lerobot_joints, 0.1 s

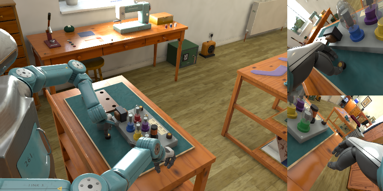R joints 79 2 -92 57 -115 47 -153, 581 60 104, 0 0 -100, 81 58 0, 32, tips 15 23 125, 21 70 126, 4 70 126. L joints 63 59 -92 124 43 -109 148, 343 345 56, 0 0 -100, -17 -99 0, 35, tips 15 -22 124, 21 -72 125, 4 -72 125. Torso joints 472. Base. Camera 419 -603 915, 9 82 -56, 100 -9 3
{"right_j1.pos": 79.2, "right_j2.pos": 2.2, "right_j3.pos": -92.1, "right_j4.pos": 56.8, "right_j5.pos": -115.5, "right_j6.pos": 46.9, "right_j7.pos": -152.6, "right_grip.pos": 33, "right_thumb_x.pos": 15.2, "right_thumb_y.pos": 23.2, "right_thumb_z.pos": 124.5, "right_index_x.pos": 21.0, "right_index_y.pos": 70.1, "right_index_z.pos": 125.5, "right_middle_x.pos": 4.2, "right_middle_y.pos": 70.1, "right_middle_z.pos": 125.6, "left_j1.pos": 63.1, "left_j2.pos": 59.0, "left_j3.pos": -91.7, "left_j4.pos": 124.1, "left_j5.pos": 43.3, "left_j6.pos": -108.9, "left_j7.pos": 147.9, "left_grip.pos": 37, "left_thumb_x.pos": 14.9, "left_thumb_y.pos": -21.6, "left_thumb_z.pos": 124.1, "left_index_x.pos": 21.4, "left_index_y.pos": -71.6, "left_index_z.pos": 125.3, "left_middle_x.pos": 4.4, "left_middle_y.pos": -71.8, "left_middle_z.pos": 124.8, "t1.pos": 471.9, "forward.pos": 0.0, "left.pos": 0.0, "turn_left.pos": 0.0}

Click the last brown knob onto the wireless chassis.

{"right_j1.pos": 79.2, "right_j2.pos": 2.2, "right_j3.pos": -92.1, "right_j4.pos": 56.7, "right_j5.pos": -115.5, "right_j6.pos": 46.9, "right_j7.pos": -152.6, "right_grip.pos": 34, "right_thumb_x.pos": 15.4, "right_thumb_y.pos": 23.2, "right_thumb_z.pos": 124.6, "right_index_x.pos": 21.0, "right_index_y.pos": 70.7, "right_index_z.pos": 125.2, "right_middle_x.pos": 4.2, "right_middle_y.pos": 69.6, "right_middle_z.pos": 125.2, "left_j1.pos": 62.2, "left_j2.pos": 58.6, "left_j3.pos": -92.1, "left_j4.pos": 123.0, "left_j5.pos": 42.4, "left_j6.pos": -108.0, "left_j7.pos": 148.0, "left_grip.pos": 38, "left_thumb_x.pos": 15.0, "left_thumb_y.pos": -21.0, "left_thumb_z.pos": 124.2, "left_index_x.pos": 21.4, "left_index_y.pos": -72.5, "left_index_z.pos": 125.2, "left_middle_x.pos": 4.4, "left_middle_y.pos": -72.7, "left_middle_z.pos": 124.8, "t1.pos": 471.8, "forward.pos": 0.0, "left.pos": 0.0, "turn_left.pos": 0.0}
